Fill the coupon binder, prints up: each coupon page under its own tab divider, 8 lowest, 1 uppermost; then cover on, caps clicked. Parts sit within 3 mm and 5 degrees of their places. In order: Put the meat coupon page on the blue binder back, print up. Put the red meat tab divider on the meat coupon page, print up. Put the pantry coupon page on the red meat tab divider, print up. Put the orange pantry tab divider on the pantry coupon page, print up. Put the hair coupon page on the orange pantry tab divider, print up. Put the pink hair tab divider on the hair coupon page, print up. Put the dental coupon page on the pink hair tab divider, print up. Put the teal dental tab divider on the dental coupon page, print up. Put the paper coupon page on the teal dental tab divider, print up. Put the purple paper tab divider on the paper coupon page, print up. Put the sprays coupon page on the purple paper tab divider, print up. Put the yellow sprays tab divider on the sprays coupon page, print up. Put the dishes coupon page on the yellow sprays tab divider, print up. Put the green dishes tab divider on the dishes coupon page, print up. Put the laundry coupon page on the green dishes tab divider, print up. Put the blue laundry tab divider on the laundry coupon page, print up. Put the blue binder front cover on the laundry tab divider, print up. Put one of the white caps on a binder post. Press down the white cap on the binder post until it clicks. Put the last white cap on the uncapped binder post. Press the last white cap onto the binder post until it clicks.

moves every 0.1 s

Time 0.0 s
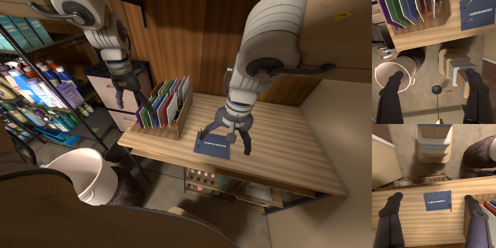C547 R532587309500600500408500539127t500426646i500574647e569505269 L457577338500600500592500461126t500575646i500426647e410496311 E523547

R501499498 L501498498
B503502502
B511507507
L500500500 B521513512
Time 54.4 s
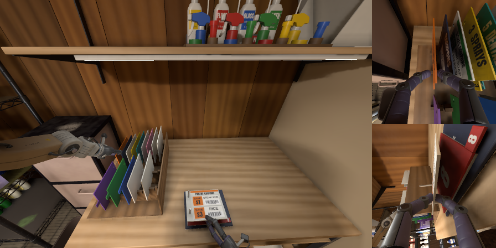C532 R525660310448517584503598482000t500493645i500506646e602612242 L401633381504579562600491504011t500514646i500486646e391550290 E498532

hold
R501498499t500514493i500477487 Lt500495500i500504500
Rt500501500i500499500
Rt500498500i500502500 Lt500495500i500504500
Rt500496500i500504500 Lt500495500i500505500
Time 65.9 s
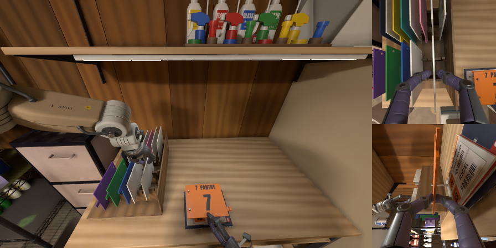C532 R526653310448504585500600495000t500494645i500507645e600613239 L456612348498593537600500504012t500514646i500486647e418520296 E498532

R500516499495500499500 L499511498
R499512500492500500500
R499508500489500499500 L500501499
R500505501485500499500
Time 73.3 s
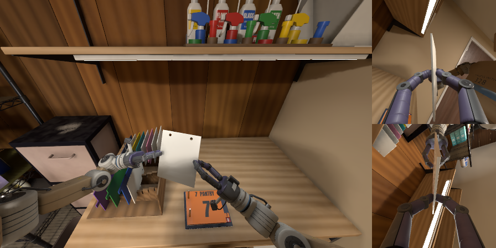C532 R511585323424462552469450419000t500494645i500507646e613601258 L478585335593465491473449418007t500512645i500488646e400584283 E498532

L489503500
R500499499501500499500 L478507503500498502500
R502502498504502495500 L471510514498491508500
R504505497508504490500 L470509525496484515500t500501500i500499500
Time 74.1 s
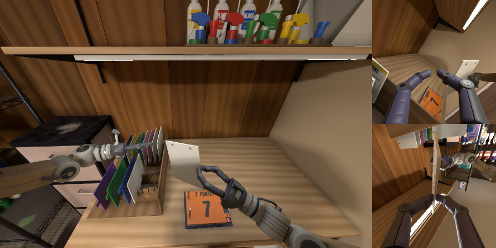C532 R515592321420478555444495417000t500494645i500507646e620595257 L461593358593508536534441427011t500514646i500487646e383562281 E498532

R510517493521511473500 L487506539493473527500
R510519493521511473500 L487506539492473527500
R509523492521511473500e504498494 L488506541492473528500
R508526492521510473500e500503493 L490506541492474527500
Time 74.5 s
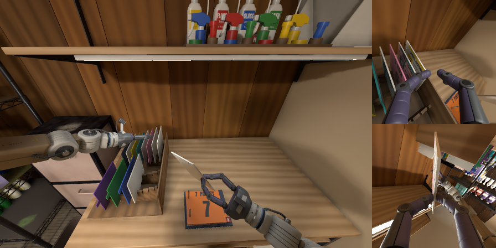C532 R519601319422490562439537430000t500494645i500507646e623593254 L455597374568541561573453451011t500514646i500486646e384544285 E498532

R508531491521511472500e496509489 L490505542493474527500
R507534490520511473500 L490505541493474527500
R506535490519510474500 L492505538494475525500
R505536491519510475500 L493507536494476524500
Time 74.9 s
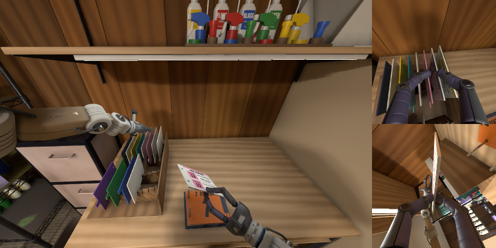C532 R522618315432500573456580459000t500494645i500507646e620598248 L447602395516566573599487490011t500514646i500486646e406534297 E498532

R505538490519510475500 L497511526496482518500
R505541489520510474500 L501517512498490509500e546525510
R504543489520510474500 L501516502499495503500e523521504
R502544490519510475500 Le511511502
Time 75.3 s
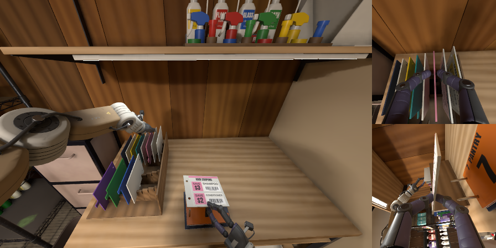C532 R525636311444501583487599490000t500494645i500507646e611607240 L446608401497570572600499504011t500514646i500486646e426540302 E498532

R502537492513508482500
R501527495506504491500 L501500498
R501517498
R500506500500501499500
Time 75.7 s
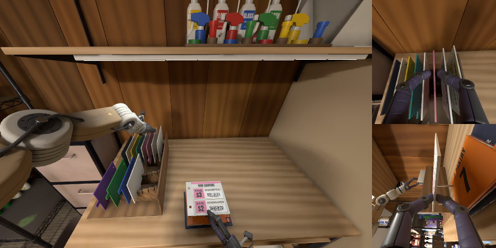C532 R526647310448500586499600500000t500494645i500507646e602612237 L446608401497570572600499504011t500514646i500486646e427541302 E498532

hold
R500499499500500500500
hold
hold
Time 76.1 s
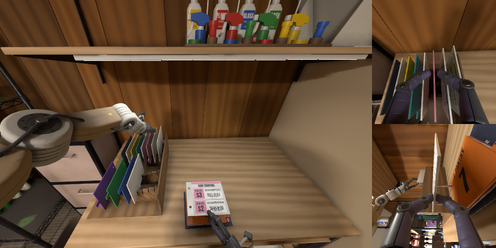C532 R526647310448500586500600500000t500494645i500507646e602612236 L447608401497570572600499504011t500514646i500486646e427541302 E498532

R499501499499500499500 L498504498500500497500
R499506498498499498500 L497512498501500491500
R498511498497499497500 L496517498501500489500
R498514499496499498500 L496517498500500491500
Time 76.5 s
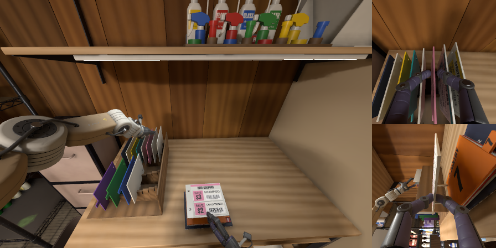C532 R525651309448504585503600496000t500494645i500507646e602612237 L446614401505569572599488504011t500514646i500486646e422545302 E498532

R499515500495500500500 L497512498500501495500
R501516500495500500500 L497507498
R500513499493500499500 L497504497
R500508499491500499500 L498503497
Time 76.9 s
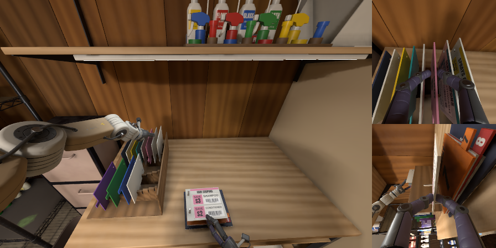C532 R525658310448513584503599487000t500494645i500507646e600613237 L445618400508569572599485504011t500514646i500486646e420548301 E498532

R500503501487500499500 L499502498
R500501501483500499500
R500500500482500499500
R500500500482500499500
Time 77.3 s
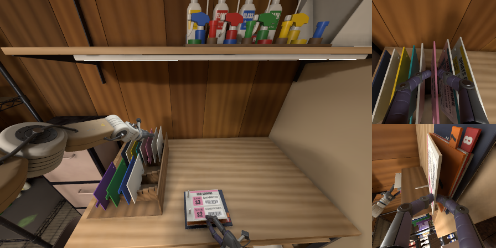C532 R525660310448533579504593464000t500494644i500508646e606610240 L445618401508569572599485504011t500514646i500487646e420548301 E498532

R500499500486500499500 Li500499501
Rt500524485i500461472
Li500498501
hold
Rt500523486i500462473 Lt500498500i500500501
Rt500512494i500480489 Lt500495500i500505500
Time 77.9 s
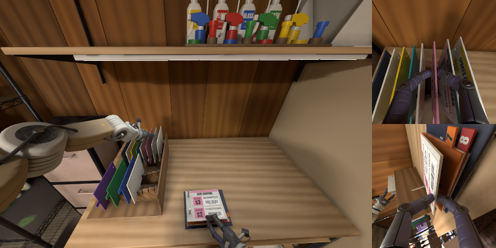C532 R526660310449540576505589455000t500494644i500508646e609608242 L445618401508569572599485504010t500514646i500487647e420548301 E498532

R499499499499500500500t500499500i500500501 Lt500495500
Rt500498500i500502500 Lt500495500i500506500
Rt500496500i500504500 Lt500500499i500505500
Rt500488501i500510499 Lt500493497i500509496
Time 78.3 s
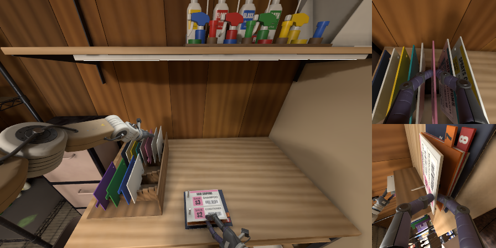C532 R525660310448541575505589455003t500492644i500511647e609608242 L445618400508569572599485504002t500510647i500492647e420548301 E498532

Rt500486501i500511499 Lt500483491i500524486
Rt500490501i500508500 Lt500472484i500535475
Ri500504500 Lt500471482i500537472
Ri500503501
R500499499i500504501
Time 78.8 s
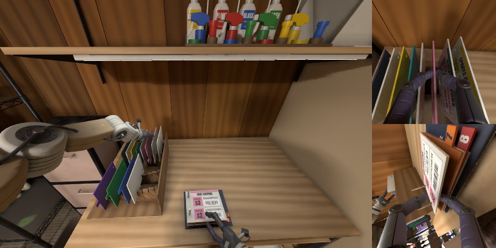C532 R525660310448541575505589454023t500479646i500518646e609608242 L445619400508569572599485504000t500508645i500494646e420548301 E498532

hold
R500498500
R510496490i500504501
R525494475i500504501
R523487476497498508500i500502501 L501492498500500504500
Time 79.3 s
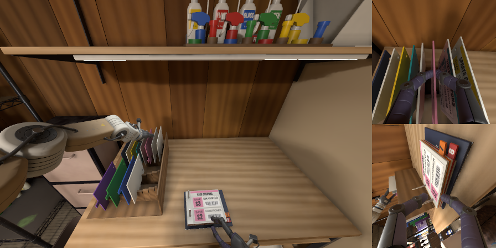C532 R532658304448541575504588454027t500479646i500522647e614605239 L445618400507569572599486504000t500508645i500494646e420548301 E498532

R509479492491494521500i500499500e529475511 L503481498500500512500
R499473505486492531500i500498500e525475521 L504467495501500513500
R496470508484491534500e518479519 L503458490502499508500
R494468507484490535500 L500456477504499503500e475469493
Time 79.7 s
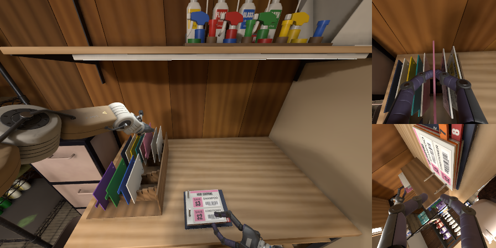C532 R531646305425526561473572436025t500479646i500521647e624595243 L446604398497568574600500504000t500507645i500494646e422538301 E498532

R493469507484490535500 L500461462508500501500e460473488
R493469507484490535500 L500463453511500501500e460476485
R493469507484490535500 L501464450511500500500
R494470508484491535500 L503466450511501499500
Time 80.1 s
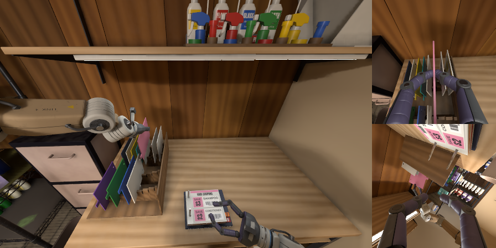C532 R529633308411495546455535418025t500479646i500520647e624595248 L446588379497555583600500504000t500507645i500494646e406527295 E498532

R493470507483491535500 L504467450511502499500
R493470507483490536500 L507472453511507494500
R492469507484490536500 L513482458509517486500e448508471
R491470506484491535500 L517493465506523481500e434530461
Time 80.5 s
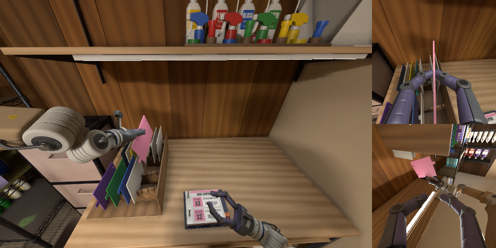C532 R526619312417460539462490408025t500479646i500520647e613604247 L451579360518542589598488486000t500507645i500494646e391524286 E498532

R490470505484492534500 L517497472505525478500e440545459
R489470507485492532500 L517498478506526478500e456549464
R486466511487493529500 L518498481507528477500e471543472
R484465513489494523500 L519498482507529476500
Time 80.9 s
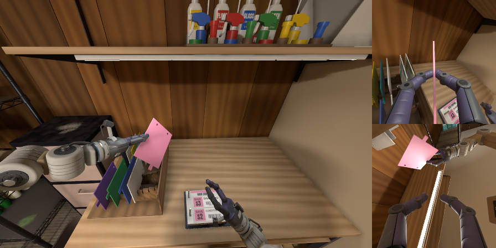C532 R522607315435437541482460410025t500479646i500520647e598614244 L460579352555527579582464455000t500507645i500494646e373541272 E498532

R484471512494497513500 L520500481508529476500
R487480508498499505500 L521502480507529476500
R494491504 L522502481506529477500
R500497500 L523502480506529477500
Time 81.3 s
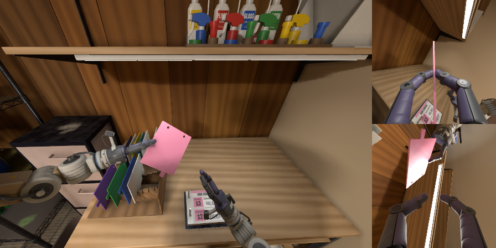C532 R517599320441432543490453412025t500479646i500520647e592615245 L471579342589492544534447422000t500507645i500494646e374555273 E498532

L523503480506528477500
L521503482506525479500
L517503485504520484500
L511501489503513490500
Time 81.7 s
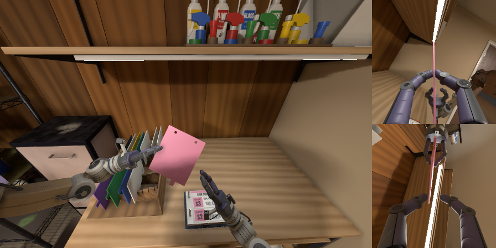C532 R517599319441432544490453412025t500479646i500520647e591615245 L478580335593465512492449414000t500507645i500494646e387573281 E498532

L506500493
L502499497500501498500
L501498499500500499500
hold
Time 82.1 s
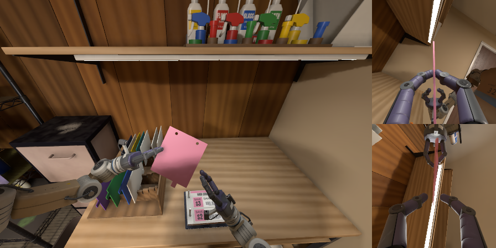C532 R517599319441432543490453412025t500479646i500520647e592615245 L479580334592462509488450414000t500507645i500494646e391577281 E498532

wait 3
L501498498t500474484i500538472
L502498498
hold
hold
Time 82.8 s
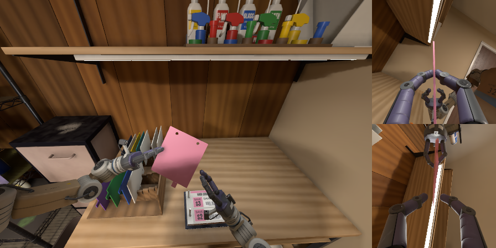C532 R517599319441432543490453412025t500479646i500520647e591615245 L479580334592462509488450414000t500508645i500494646e391577282 E498532

hold
R499495500499500500500t500504501i500494500
R497490502498499499500
R492486506t500505500
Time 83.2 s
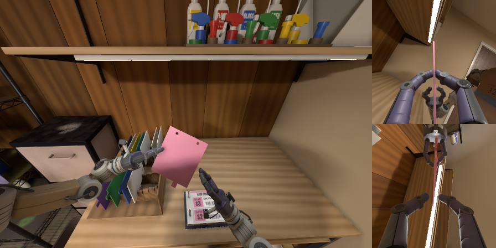C532 R516596320440433544490452413017t500482647i500516647e592615245 L479580334592462509488450414000t500508645i500494646e391577282 E498532

R488484509t500506500i500494500
R489486507t500506500i500494500
R492489504t500505500i500494500
Rt500506500i500494500
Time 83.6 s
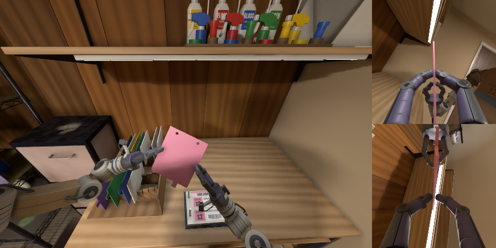C532 R511591324440433544490452413005t500489646i500510647e591615249 L479580334592462509488450414000t500508645i500494646e391577281 E498532

R499497500t500506500i500494500
Rt500506500
R501499499t500510495i500484492
Rt500520488i500469480
Rt500527481i500459468
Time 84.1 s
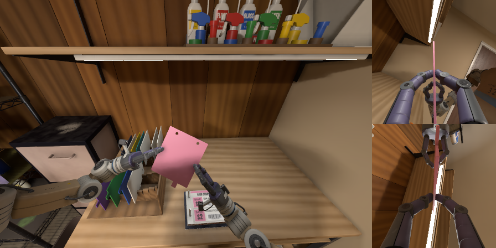C532 R511591324440433544490452413000t500493646i500507647e590615249 L479580334592462509488450414000t500508645i500494646e391577282 E498532

Ri500460470
Rt500527482i500460470
Rt500527483
R502499498
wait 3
Lt500486493i500521488
Lt500500499i500501500
L499499499t500502500i500498500
Lt500504500i500496500
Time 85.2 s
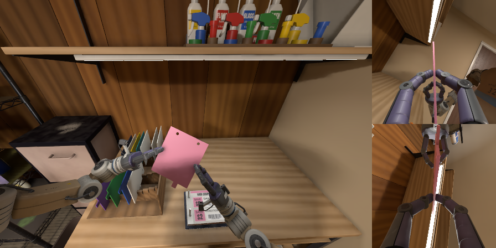C532 R511591324440433544490452413000t500493645i500507646e591615249 L479580334592462509488450414002t500510645i500491647e391577282 E498532

Lt500504500
Lt500503500
Lt500501500
Lt500499500i500499500
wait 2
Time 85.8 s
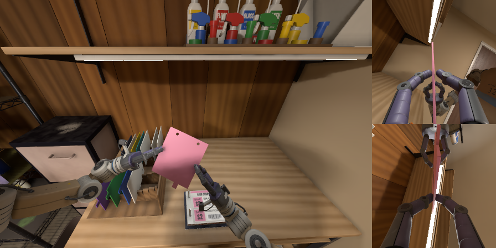C532 R512591324440433544490452413000t500493645i500507646e591615249 L479580334592462509488450414007t500512645i500489646e391577281 E498532

L495500498
L486504497
R501500498502502497500 L477509503498497504500
R503503497506505492500 L472512515496490511500t500501500i500499500
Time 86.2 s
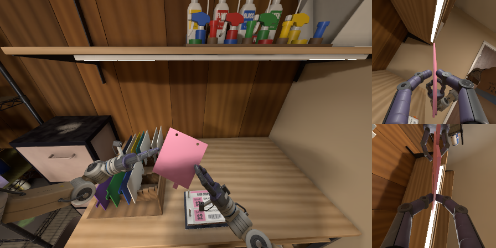C532 R512592323439434544487454412000t500493645i500507646e591615249 L472583336593466513493448415007t500512645i500488646e388577279 E498532

R506506496510509484500 L476510527494484517500i500498500
R510509495515513476500 L483508537491479522500t500502500
R512511495518515472500 L490508542490477525500
R513512494519516471500 L492508544490476527500
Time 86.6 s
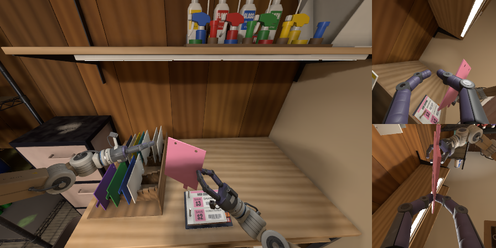C532 R515597322426449544457485411000t500493645i500507646e604609251 L465589354590500544536442427011t500514645i500487646e379561278 E498532

R512513493519516471500 L492507543490477527500e501455510
R510514493519516470500 L492507543490477527500
R510517492519516469500 L492507544490476527500
R510520492519516470500 L493507545490475527500
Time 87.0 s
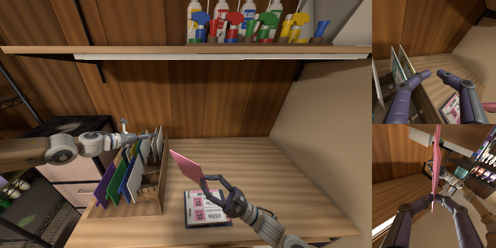C532 R519604319419471552441532426000t500493645i500507646e616601250 L460593373563539568577456454011t500514645i500486646e383543284 E498532

R509524491519517470500 L493507545490475527500
R507527490519517470500 L494506545490476526500
R506528490518515472500 L494506543491477524500
R505526491515512477500 L496507534493480520500
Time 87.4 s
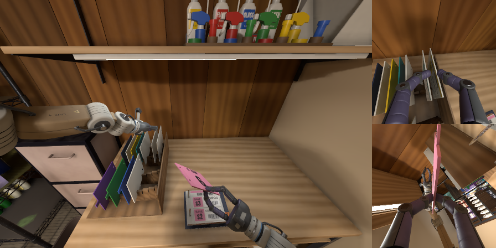C532 R522617316424489565449572453000t500493645i500507646e619599245 L455598393520563575598484487011t500514645i500486646e407533297 E498532

R504524491514511479500 L497508529493483518500
R503526491515513477500 L499511521495487513500
R504532490517515474500 L502516510497492507500
R503537488518516472500 L501516501499497503500
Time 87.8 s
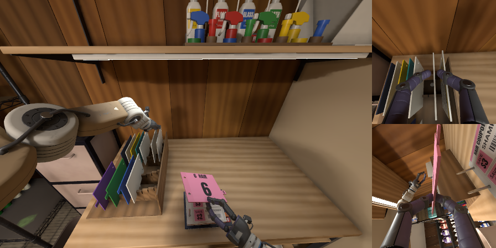C532 R524631312436498577473594481000t500493645i500507646e615604239 L454604401498570572600499503011t500514645i500486646e431538301 E498532

R503540488518516471500 L500509498500499501500
R502536490514513477500
R501530494508508486500
R500519498503503494500
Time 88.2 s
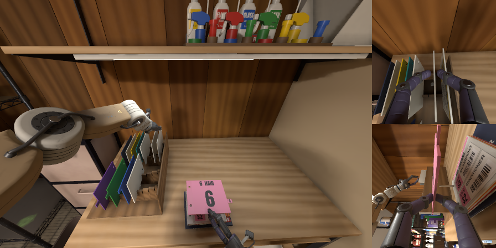C532 R526646310448500586499600500000t500493645i500507646e604611232 L454605401497569572600500504011t500514645i500486646e434540302 E498532

R500508499
hold
hold
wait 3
R498498500 L498499498
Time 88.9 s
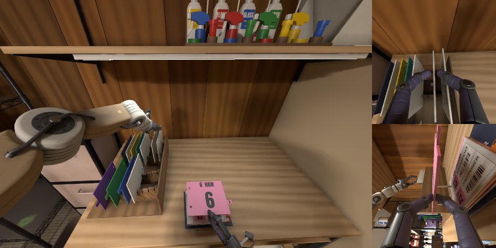C532 R526647310449500586500600500000t500493645i500507646e602612232 L454605401497570572600500504011t500514645i500486646e434540302 E498532

hold
hold
Ri500459469
hold
R500500499 L498500498500500499500
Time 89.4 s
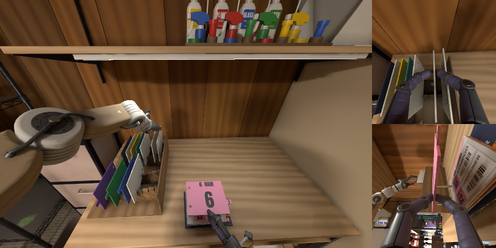C532 R526647310449500586500600500000t500493645i500507646e602612232 L454605401497570572600500504011t500514645i500486646e434540302 E498532

R499503498499499499500 L497507497500500494500
R498507498498499498500 L497514497501500489500
R498511498497499499500 L496517497501500489500
R498514499497500500500 L497516498501500492500
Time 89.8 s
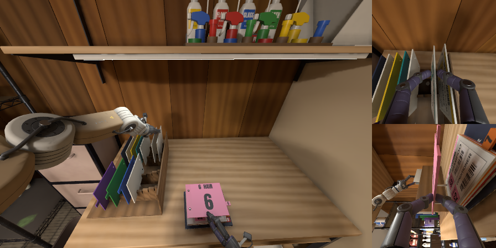C532 R525651309448504585501600496000t500493645i500507646e602612232 L453612401506569572599487504011t500514645i500486646e427543302 E498532

R499515499496500499500 L497510498500500496500
R500514499494500499500 L497505498
R500510500491500500500 L498503498
R500505500489500500500 L498503498
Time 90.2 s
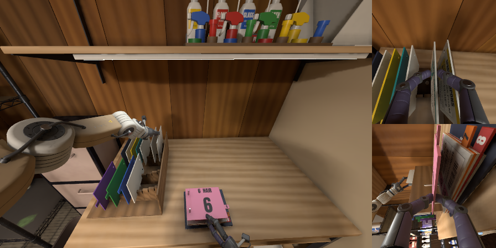C532 R525657310448513584502599486000t500493645i500507646e601613232 L452615401508569572599485504011t500514645i500486646e426546302 E498532

R500502501486500499500e513492510 L499501498
R500501501483500498500
R499500500481500498500
R499500500482500499500
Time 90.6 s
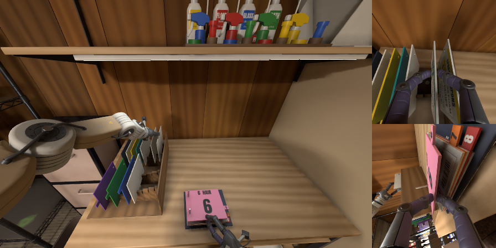C532 R525659310448535578504592461000t500494645i500507647e607610236 L452616401508569572599485504011t500514645i500486646e426547302 E498532

R500499499489499500500
Rt500525484
R499498499499500500500
hold
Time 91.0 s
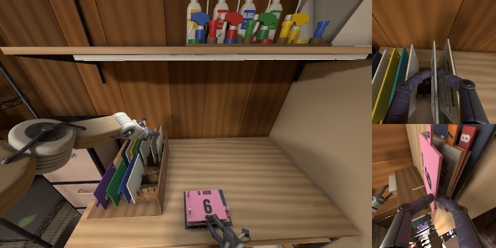C532 R525659310448540576504589455000t500494645i500508647e609608238 L452616401508569572599485504011t500514645i500486646e426547302 E498532

hold
R500499499t500519489i500466478 Lt500496500i500504500
Rt500507497i500487494
R500499500t500499500i500501500 Li500504500
Rt500497500i500503500 Lt500501500i500505500
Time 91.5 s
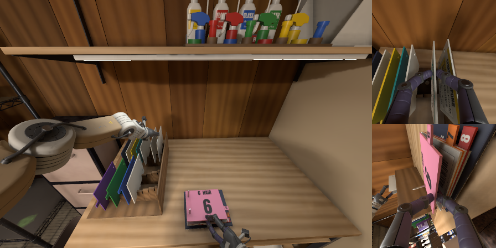C532 R525659310448540576504589455000t500493645i500509648e609608238 L452616401508569572599485504005t500511646i500490646e426547302 E498532

Rt500495500i500504500 Li500505500
R499498499t500486500i500512498 Li500505500
Rt500487501 Lt500495498i500507497
Rt500492501i500508499 Lt500483493i500521488
